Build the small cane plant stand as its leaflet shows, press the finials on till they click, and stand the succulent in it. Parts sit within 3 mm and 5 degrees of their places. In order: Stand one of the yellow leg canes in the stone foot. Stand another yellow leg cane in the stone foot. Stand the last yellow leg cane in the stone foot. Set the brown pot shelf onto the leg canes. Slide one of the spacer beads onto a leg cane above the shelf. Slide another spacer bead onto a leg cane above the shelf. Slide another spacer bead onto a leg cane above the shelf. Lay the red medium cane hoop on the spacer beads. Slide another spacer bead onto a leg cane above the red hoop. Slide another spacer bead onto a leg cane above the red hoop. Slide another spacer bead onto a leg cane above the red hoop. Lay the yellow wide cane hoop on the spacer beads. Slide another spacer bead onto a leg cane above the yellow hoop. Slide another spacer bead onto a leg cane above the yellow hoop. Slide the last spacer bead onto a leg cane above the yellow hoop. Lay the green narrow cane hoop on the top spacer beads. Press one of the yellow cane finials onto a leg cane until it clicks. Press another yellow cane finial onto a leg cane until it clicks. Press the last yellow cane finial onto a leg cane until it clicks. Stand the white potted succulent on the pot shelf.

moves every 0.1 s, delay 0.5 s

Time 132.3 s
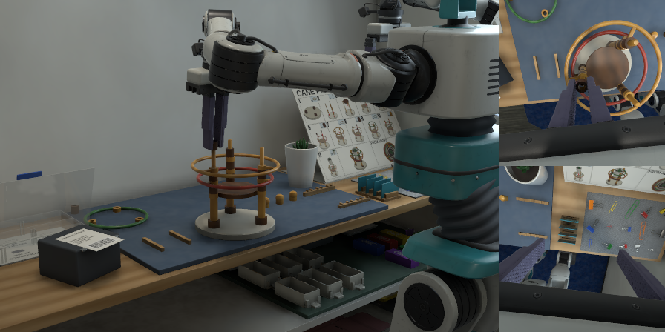C513 R596558727500600500579500562128e669508727 L480578628494600507575500566019e493524550

L500505500
hold
hold
L500500500500501500513
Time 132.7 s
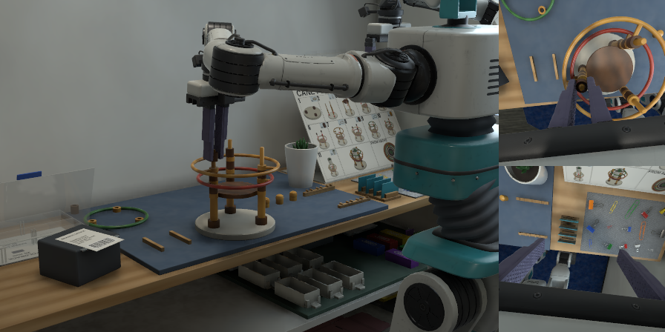C513 R596558727500600500579500562128e669508727 L480585628494600507575500566019e493526549

hold
hold
hold
hold
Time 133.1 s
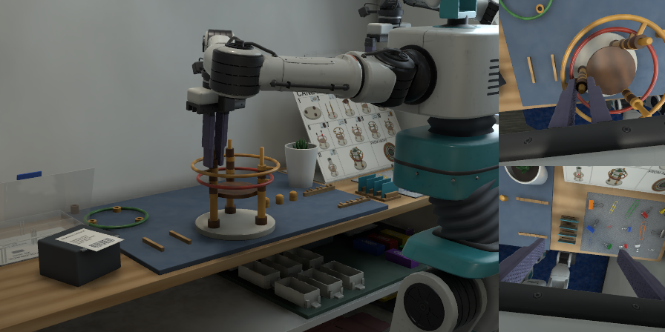C513 R596558727500600500579500562128e669508727 L480588628494600507575500566019e493526549

hold
L500496500
L500490500
L497485504500499501500e499492504
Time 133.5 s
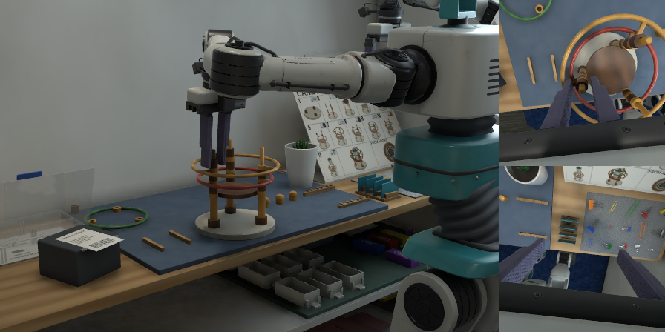C513 R596558727500600500579500562128e669508727 L480588628494600507576500565032e493527549

L490483509501498502500
L478484517503496505494
L466488526505494507500
L457493530506492509500
L454498529507491511500
L452505525508491513500e496497515
